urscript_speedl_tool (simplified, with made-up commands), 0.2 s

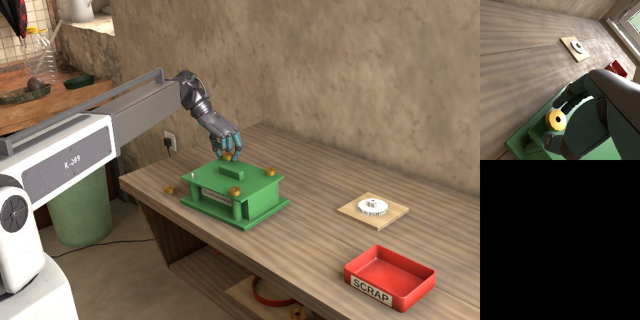R -82 638 1419, 0 100 1, 89 0 -46, 36, tips 15 22 122, 23 73 123, 6 73 123, -9 31 78, -18 32 70. Base. Camera 743, -3 42 91, 100 7 0

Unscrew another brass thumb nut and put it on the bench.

speedl(in_tool([-0.002, 0.000, 0.000, 0.00, 0.01, -0.04]), a=5)
rq_move(182)
set_thumb([0.000, 0.015, 0.000])
set_index([0.000, -0.015, 0.000])
set_middle([0.000, -0.015, 0.000])
set_ring([0.000, 0.000, 0.000])
set_little([0.000, 0.000, 0.000])
set_base([0.000, 0.000, 0.00])
